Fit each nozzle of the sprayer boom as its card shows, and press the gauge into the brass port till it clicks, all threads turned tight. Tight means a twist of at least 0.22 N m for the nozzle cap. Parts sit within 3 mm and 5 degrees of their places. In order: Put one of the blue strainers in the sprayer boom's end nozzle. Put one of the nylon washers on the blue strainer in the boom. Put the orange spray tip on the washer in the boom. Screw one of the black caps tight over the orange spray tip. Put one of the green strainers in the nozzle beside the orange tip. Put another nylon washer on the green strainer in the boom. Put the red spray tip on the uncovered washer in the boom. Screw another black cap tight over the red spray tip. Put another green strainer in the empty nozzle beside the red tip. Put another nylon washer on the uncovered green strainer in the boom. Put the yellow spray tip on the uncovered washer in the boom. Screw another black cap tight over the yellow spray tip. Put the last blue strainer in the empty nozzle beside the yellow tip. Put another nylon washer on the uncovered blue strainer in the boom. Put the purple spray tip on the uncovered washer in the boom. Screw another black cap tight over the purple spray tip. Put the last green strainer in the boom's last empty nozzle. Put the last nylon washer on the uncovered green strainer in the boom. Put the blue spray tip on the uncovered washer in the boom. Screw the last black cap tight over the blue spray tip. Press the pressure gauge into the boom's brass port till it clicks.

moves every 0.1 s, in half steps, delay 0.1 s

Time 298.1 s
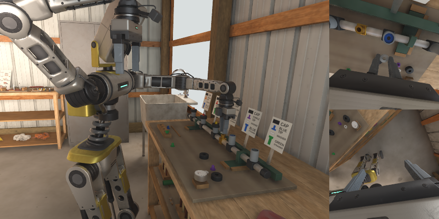C513 R474508404500600500480500402110e407475390 L578585503499600500524500403024e525531550

L543520509
L518522504
L504516502
L500510500
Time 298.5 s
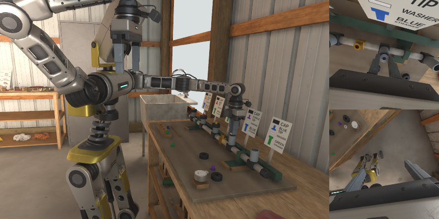C513 R474508404500600500480500402110e407475390 L585588505500600500523500403024e525532545

hold
hold
hold
hold
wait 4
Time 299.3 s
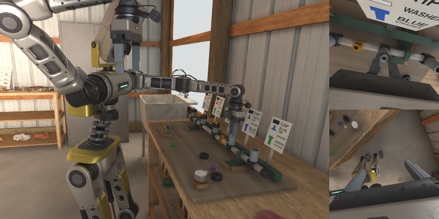C513 R474508404500600500480500402110e407475390 L585589505500600500523500403024e525533545

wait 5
L500500500500500500511
hold
hold
hold
L495492496
